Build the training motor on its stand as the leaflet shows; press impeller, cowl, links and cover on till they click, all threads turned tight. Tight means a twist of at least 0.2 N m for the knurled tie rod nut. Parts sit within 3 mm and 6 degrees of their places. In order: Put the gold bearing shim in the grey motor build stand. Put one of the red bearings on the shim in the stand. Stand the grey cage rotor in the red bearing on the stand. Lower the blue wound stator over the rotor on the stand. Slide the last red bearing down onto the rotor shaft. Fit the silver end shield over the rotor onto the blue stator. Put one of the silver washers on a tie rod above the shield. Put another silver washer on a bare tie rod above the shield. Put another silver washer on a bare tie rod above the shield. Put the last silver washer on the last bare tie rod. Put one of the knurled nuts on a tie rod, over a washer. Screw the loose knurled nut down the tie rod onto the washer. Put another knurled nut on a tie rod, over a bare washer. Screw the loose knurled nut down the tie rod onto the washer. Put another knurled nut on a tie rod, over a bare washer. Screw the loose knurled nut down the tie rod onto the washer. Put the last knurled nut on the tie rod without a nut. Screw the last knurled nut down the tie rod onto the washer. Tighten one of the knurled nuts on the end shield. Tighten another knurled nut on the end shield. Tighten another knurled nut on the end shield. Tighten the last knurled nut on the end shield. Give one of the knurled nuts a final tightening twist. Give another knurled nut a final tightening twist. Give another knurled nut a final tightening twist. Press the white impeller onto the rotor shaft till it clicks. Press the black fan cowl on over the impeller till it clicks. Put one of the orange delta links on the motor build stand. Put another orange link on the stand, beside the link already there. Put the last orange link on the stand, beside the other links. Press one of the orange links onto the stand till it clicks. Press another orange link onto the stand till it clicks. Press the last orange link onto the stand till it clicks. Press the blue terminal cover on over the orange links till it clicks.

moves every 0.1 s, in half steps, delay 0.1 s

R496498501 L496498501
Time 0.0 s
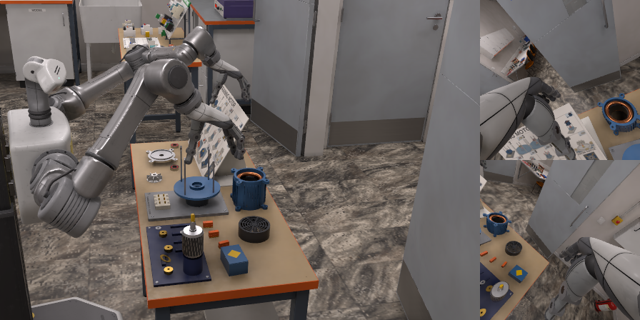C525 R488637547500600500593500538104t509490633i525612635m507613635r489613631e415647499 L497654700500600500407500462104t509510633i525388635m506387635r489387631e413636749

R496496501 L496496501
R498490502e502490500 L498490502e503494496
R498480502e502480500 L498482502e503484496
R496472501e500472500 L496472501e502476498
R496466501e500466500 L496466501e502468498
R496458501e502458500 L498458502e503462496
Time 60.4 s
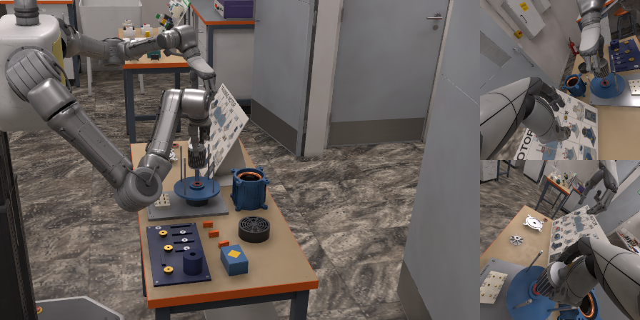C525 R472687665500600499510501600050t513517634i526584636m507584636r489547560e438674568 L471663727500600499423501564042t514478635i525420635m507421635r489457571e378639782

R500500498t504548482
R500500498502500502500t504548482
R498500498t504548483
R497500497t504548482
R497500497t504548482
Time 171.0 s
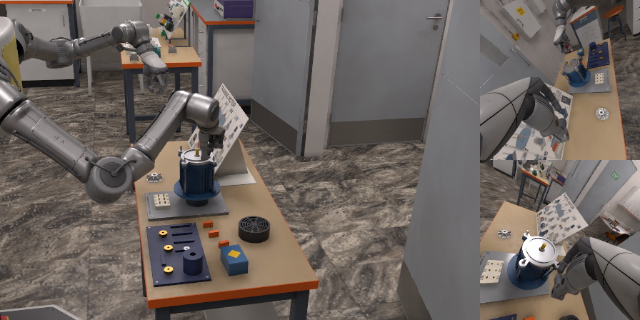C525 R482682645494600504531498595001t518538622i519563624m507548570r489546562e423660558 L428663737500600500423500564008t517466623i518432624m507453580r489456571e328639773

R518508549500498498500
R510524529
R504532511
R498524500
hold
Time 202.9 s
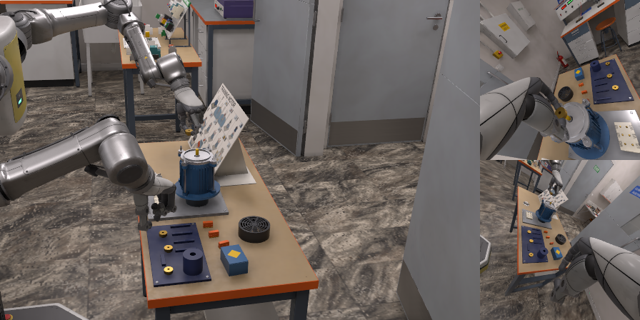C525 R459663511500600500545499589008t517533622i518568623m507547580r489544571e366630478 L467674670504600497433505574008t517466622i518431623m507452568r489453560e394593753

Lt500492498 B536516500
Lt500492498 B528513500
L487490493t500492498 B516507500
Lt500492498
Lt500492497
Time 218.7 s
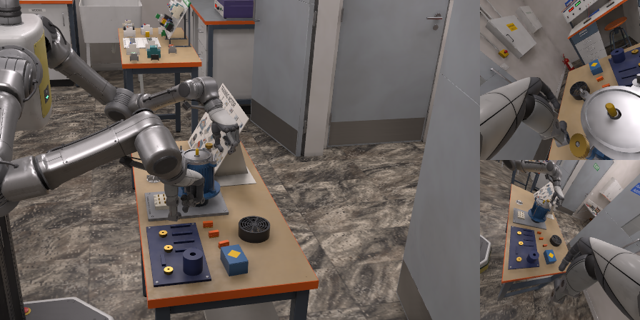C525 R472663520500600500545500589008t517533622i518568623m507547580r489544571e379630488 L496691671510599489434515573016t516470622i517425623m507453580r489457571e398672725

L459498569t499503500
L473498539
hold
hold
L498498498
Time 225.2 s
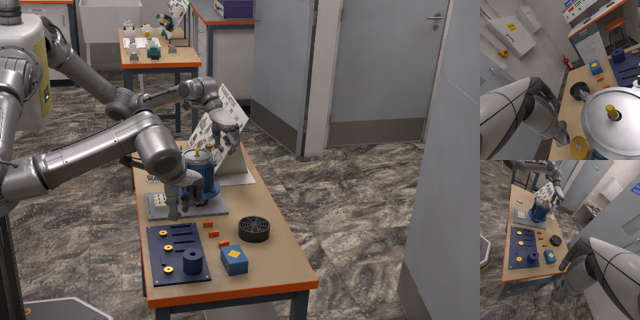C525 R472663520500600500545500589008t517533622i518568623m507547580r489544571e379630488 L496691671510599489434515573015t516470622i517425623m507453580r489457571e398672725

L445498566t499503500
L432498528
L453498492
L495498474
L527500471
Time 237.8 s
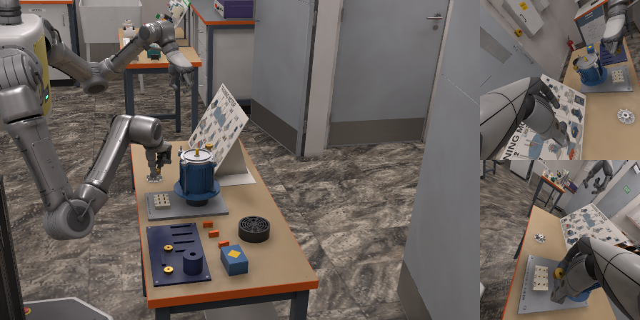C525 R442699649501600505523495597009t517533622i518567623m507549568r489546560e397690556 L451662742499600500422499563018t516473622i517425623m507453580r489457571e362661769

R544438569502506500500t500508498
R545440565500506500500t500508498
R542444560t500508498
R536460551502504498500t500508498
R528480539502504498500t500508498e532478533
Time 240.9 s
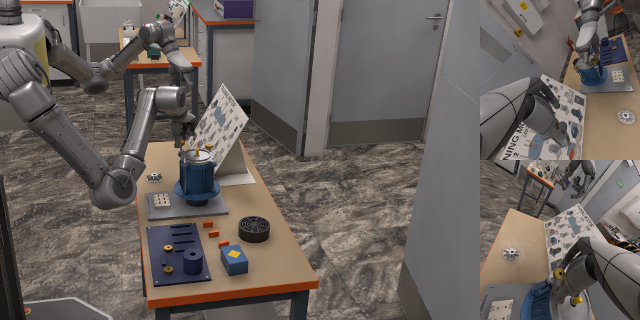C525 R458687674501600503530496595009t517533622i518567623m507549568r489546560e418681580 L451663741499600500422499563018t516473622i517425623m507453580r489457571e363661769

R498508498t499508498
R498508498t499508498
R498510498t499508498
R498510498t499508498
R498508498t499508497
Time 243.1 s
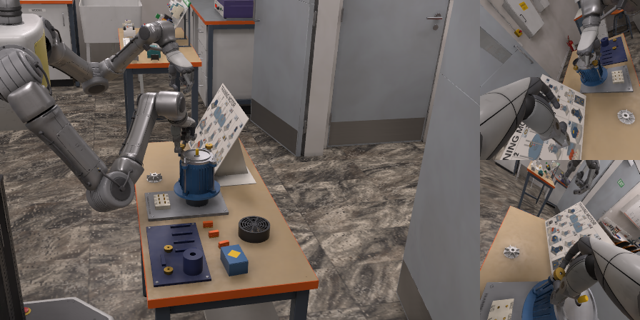C525 R458691674501600503530496595016t516528622i518572623m507549568r489546560e417682579 L451663741499600500422499563018t516473622i517425623m507453580r489457571e362661769

Ri500502500m500499506r500499506
R496498499504500499500i500501500m500500506r500499506
R490500500511500496500m500500507r500499506
R485500501517500496500m500500506r500499505
R484500501520500494500r500499504
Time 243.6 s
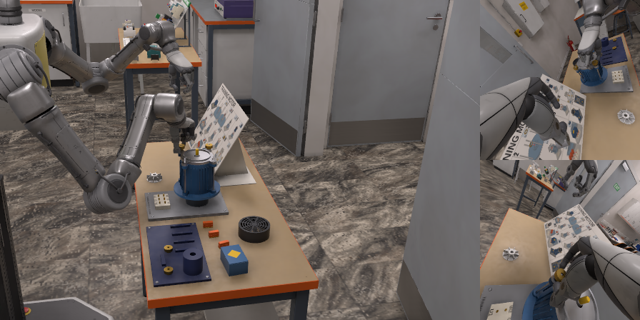C525 R457691675503600509530491595018t516527622i518574624m507548577r489545568e415684578 L451663741499600500422499563018t516473622i517425623m507453580r489457571e362661769

R488500510517500496500
R494500529m499499501
R501500543e524486520
R507500544m500500501e537478516
R513498542e537476518
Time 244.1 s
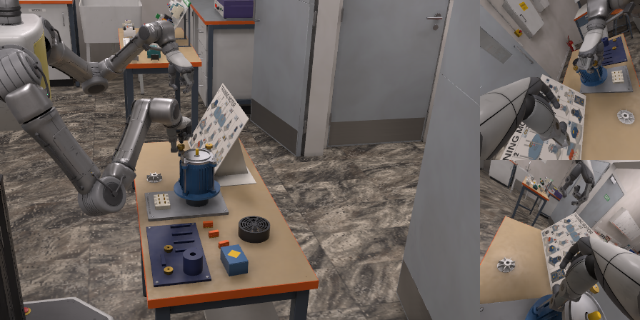C525 R455691682505598518530482594022t515522622i518574624m506547580r489544571e411686579 L451662741500600500422499563018t516473622i517425623m507453580r489457571e362661769

R520494541t501506500e541472517
R515494534500498498500t501508500e538474514
R499496524t502508500e527482510
R475500495t501504499e519486478
R459498444t500499500e502498433
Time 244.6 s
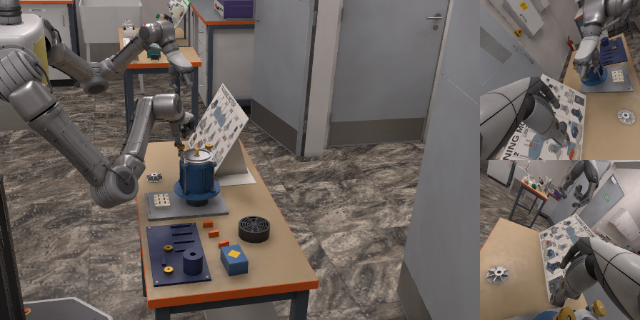C525 R456691691505598518530482594016t516529622i518574624m507547580r489544571e419681583 L451663742499600500422499563018t516473622i517425623m507453580r489457571e363661769

R469496418e491502418
R502498425t500497500
R525498460
R523500507t500499500
R510500537
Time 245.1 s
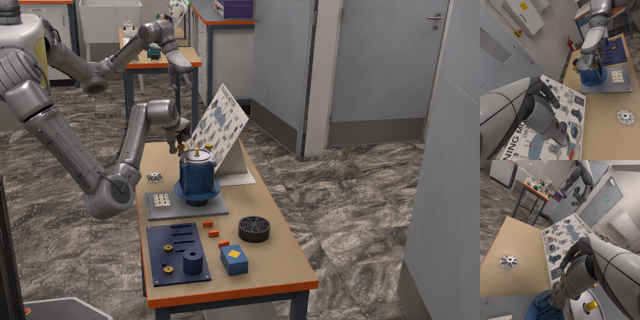C525 R455691677506598518529481594018t516527622i518574624m507547580r489544571e419680567 L451662741500600501422499563018t516473622i517425623m507453580r489457571e362661769

R504498546
R511496545t501508499
R519496543t502511499
R515494536t502511498
R500496527t502510498
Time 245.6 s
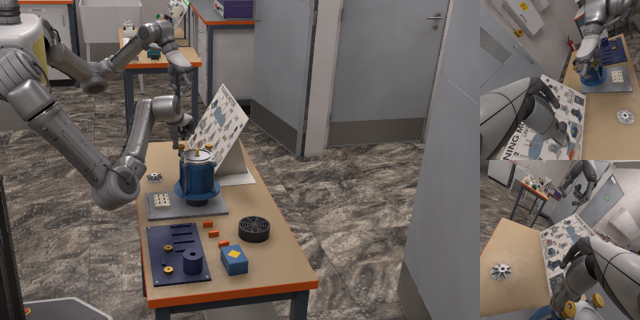C525 R456691689505598518531481593020t515524623i518574624m507547581r489544571e422679577 L450662741500600500422499563018t516473622i517425623m507453580r489457571e362661769

R477500495t501505499
R457498444t500498501
R465494417t499496501
R502496425
R527500461
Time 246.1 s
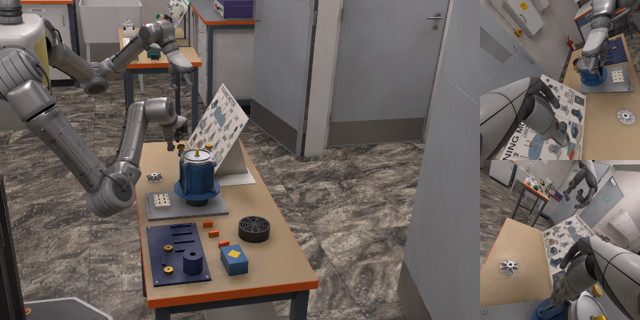C525 R452691680506598518530481594017t516528622i518574624m507547581r489544571e419681571 L451662741500600500422499563018t516473622i517425623m507453580r489457571e363661769

R523502507t500499500
R510500537
R504496546
R511494545t501507499
R519496543t502511499
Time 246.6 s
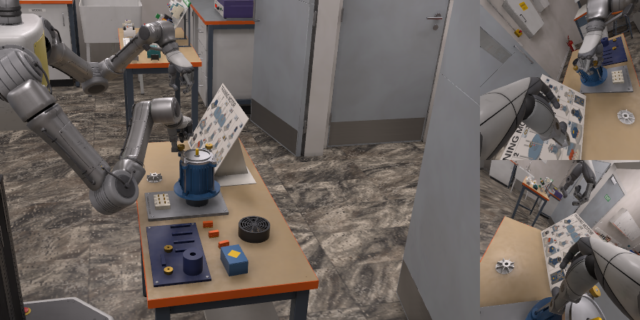C525 R456692684505598518530482594026t514519623i518574624m507547581r489544571e421679573 L451662741500600500422499563018t516473622i517425623m507453580r489457571e363661768

R515494536t502511499
R500496527t502511499
R477500495
R457498444t500499500
R467494417t499496500
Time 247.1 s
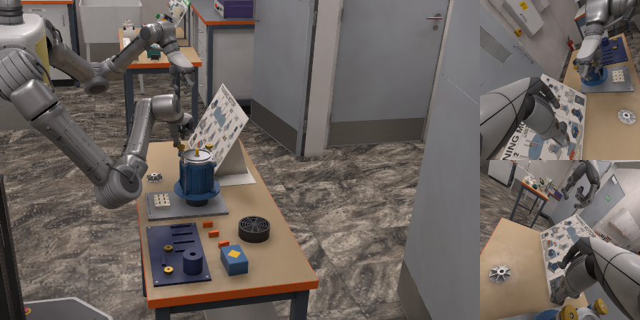C525 R455692689505598518530482594013t517532622i518574624m507547581r489544571e422679579 L452663742499600500422499563018t516473622i517425623m507453580r489457571e363661768

R502496425
R527498461
R523502509t500499500
R510500539
R504498546
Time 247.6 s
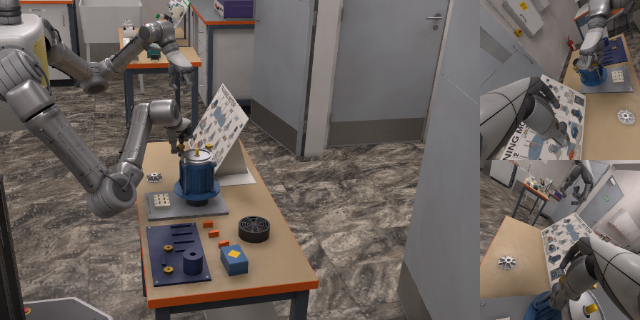C525 R455692679505598518529481594021t515523622i518574624m507547581r489544571e421679568 L451662741499600500422499563018t516473622i517425623m507453580r489457571e362661768

R511494543
R520494541t501508499
R515496536t502509499
R500496527t502509499
R476498497t501505500
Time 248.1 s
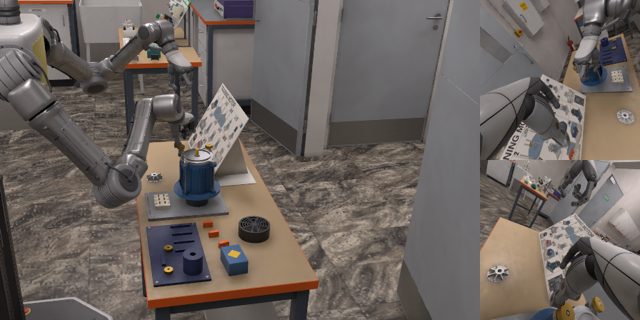C525 R457691690506598518531481593017t516528622i518574624m507547581r489544571e423678579 L450662741500600500422499563018t516473622i517425623m507453580r489457571e363661768

R457498444t500499500
R467496415t500497501
R502496425
R527498461t500498500
R523502509
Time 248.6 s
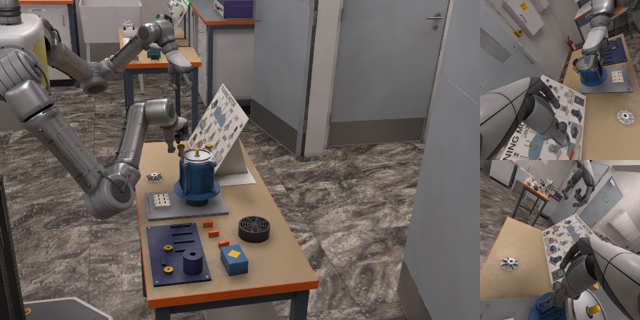C525 R453691677506598518530481594017t516528622i518574624m507547581r489544571e419680568 L450662741500600501422499563018t516473622i517425623m507453580r489457571e362661769

R510500539t500499500
R504496546
R511494543t501506499
R520496541t502508499
R515496536t502509499
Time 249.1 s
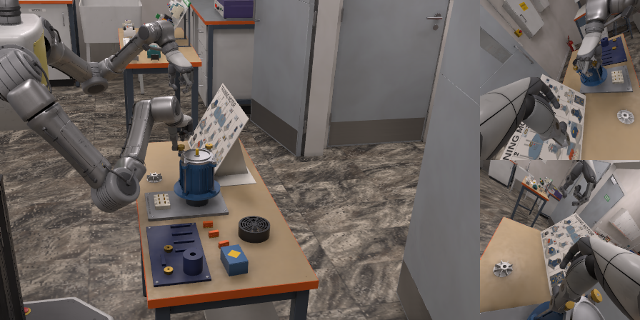C525 R456691686505598518530481594024t515521623i518574624m507547581r489544571e422678575 L450662741500600500422499563018t516473622i517425623m507453580r489457571e362661769

R500498527t502509499
R476500497
R457498444t500499500
R467494415t500497501e472516431
R502496425e490502441
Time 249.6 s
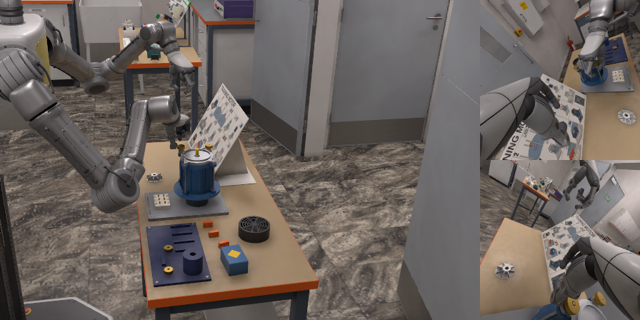C525 R452691684506598518530481594015t516529622i518574624m507547581r489544571e421679575 L451663742499600500422499563018t516473622i517425623m507453580r489457571e363661768

R526500463t500498500
R523500509
R510500537
R505498544
R513496544t501506500
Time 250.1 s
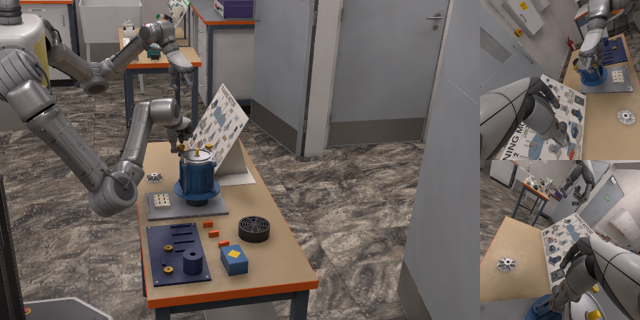C525 R455692681505598518530482594024t515521623i518574624m507547581r489544571e421679571 L451662741499600500422499563018t516473622i517425623m507453580r489457571e363661769

R520496541t502508499
R515496536t502509499
R498498526
R474500496t501504500
R457496446t500499500
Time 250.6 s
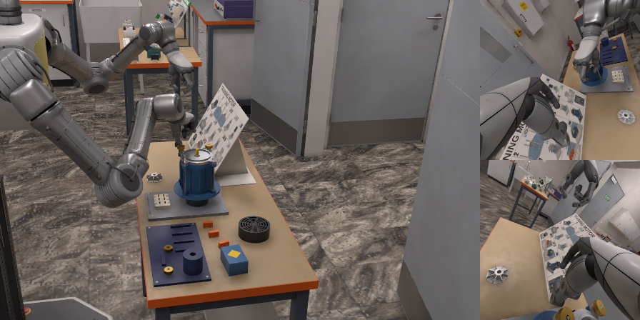C525 R457692691505598518530482594015t516530622i518574624m507547581r489544571e423678580 L451663742499600500422499563018t516473622i517425623m507453580r489457571e363661769

R467494417t500497500
R504496425
R531500449
R537502469
R526500483
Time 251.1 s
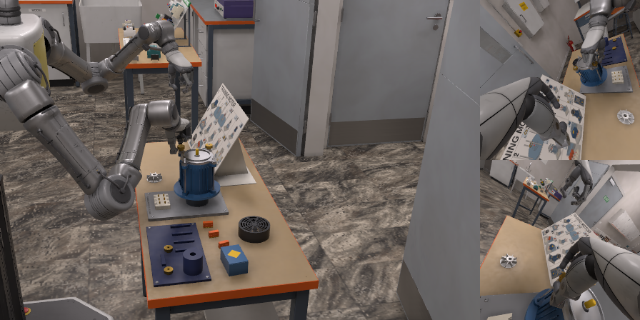C525 R456691675506598518529481594017t516527622i518574624m507547581r489544571e420679566 L451662741500600501422499563018t516473622i517425623m507453580r489457571e362661769

R510498492
R499496496
hold
hold
R487498503
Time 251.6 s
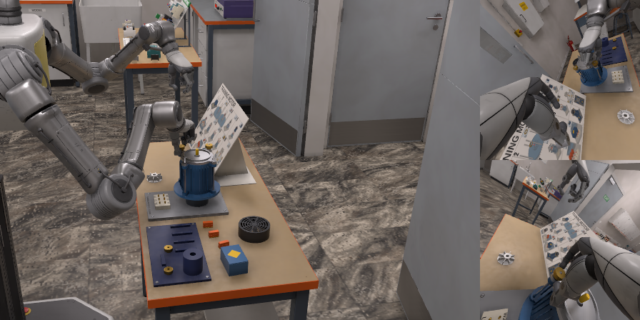C525 R458691674505598518529481594017t516527622i518574624m507547581r489544571e421678564 L451662741500600500422499563018t516473622i517425623m507453580r489457571e362661769

R479496514
R482496527
R494498540
R503498544
R511498543
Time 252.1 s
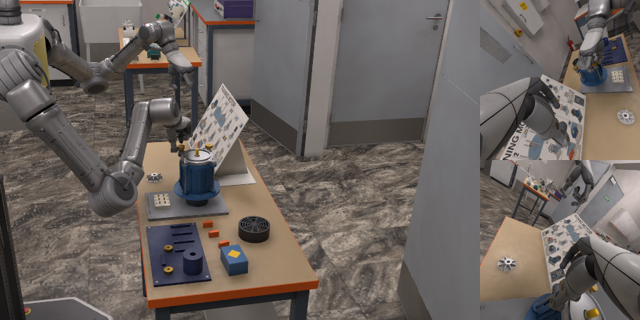C525 R455691681505598518529482594022t515523622i518574624m507547581r489544571e421679570 L450662741500600501422499563018t516473622i517425623m507453580r489457571e362661769

R520500541t501505500
R521500537
R506498528500500498500t501506500
R485498513t501504500
R462498465t500501500
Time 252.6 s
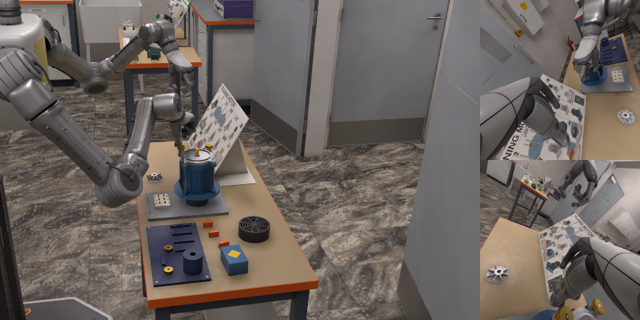C525 R457691691506598517531482593017t516528622i518574624m507547581r489544571e423678580 L451663742499600500422499563018t516473622i517425623m507453580r489457571e363661769

R458496421t500498500
R489498418
R523498442
R527500489
R514500528
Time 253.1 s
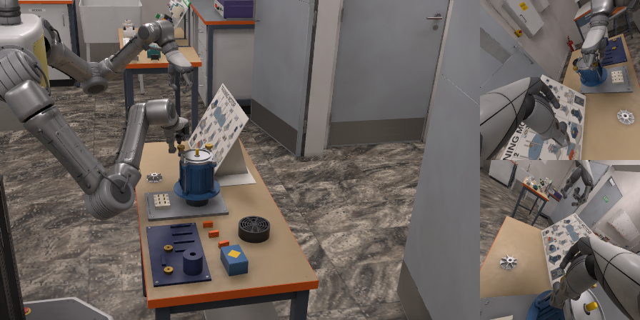C525 R455691676506598518530481593018t516527622i518574624m507547581r489544571e420679567 L450662741500600501422499563018t516473622i517425623m507453580r489457571e362661769

R505500544500500500500
R509498545
R519500543t501507500
R521500537t501506500
R504498528t501507499
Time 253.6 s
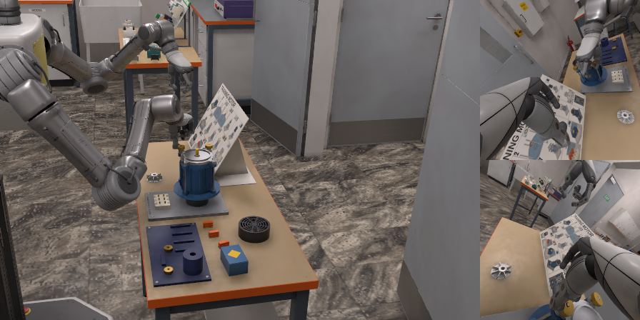C525 R456691688506598518531481593021t515524623i518574624m507547581r489544571e423678576 L450662741500600500422499563018t516473622i517425623m507453580r489457571e363661769

R483498511t501504499
R462498465t500500499
R457496423t500498500
R487496417
R523498442t500498501
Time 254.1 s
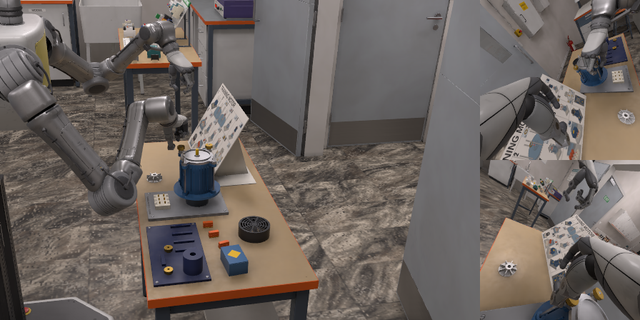C525 R451691681506598518530481593017t516528621i518574624m507547581r489544571e420680573 L451662741499600500422499563018t516473622i517425623m507453580r489457571e363661769

R527502489
R514502528
R507498544
R509496545
R519498543t501507499
